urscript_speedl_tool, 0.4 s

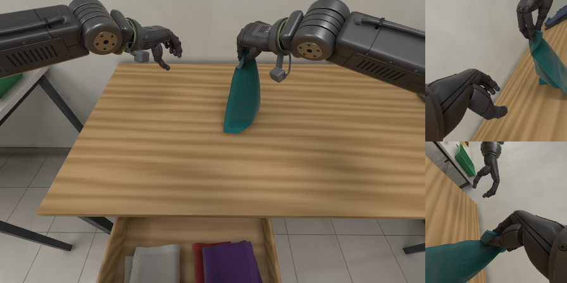R 80 263 473, -7 85 52, -78 -37 51, 0, tips 12 35 105, 18 44 106, 3 41 107, -11 38 102, -22 39 91. L -108 281 493, 21 93 30, -55 36 -76, 34, tips 12 -16 104, 17 -63 105, 3 -63 105, -10 -63 102, -23 -65 92. Base. Head 0 52. Camera 1320, 0 79 61, 100 0 0

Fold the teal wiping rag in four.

speedl(in_tool([-0.003, 0.010, -0.047, -0.21, 0.19, 0.09]), a=5) # right
rq_move(255) # right
set_thumb([0.000, 0.000, 0.000]) # right
set_index([0.000, 0.000, 0.000]) # right
set_middle([0.000, 0.000, 0.000]) # right
set_ring([0.000, 0.000, 0.000]) # right
set_little([0.000, 0.000, 0.000]) # right
speedl(in_tool([-0.025, 0.093, -0.016, -0.11, 0.05, 0.14]), a=5) # left
rq_move(145) # left
set_thumb([0.000, 0.000, 0.000]) # left
set_index([0.000, 0.000, 0.000]) # left
set_middle([0.000, 0.000, 0.000]) # left
set_ring([0.000, 0.000, 0.000]) # left
set_little([0.000, 0.000, 0.000]) # left
set_base([0.000, 0.000, 0.000])
set_head([0.00, 0.00])
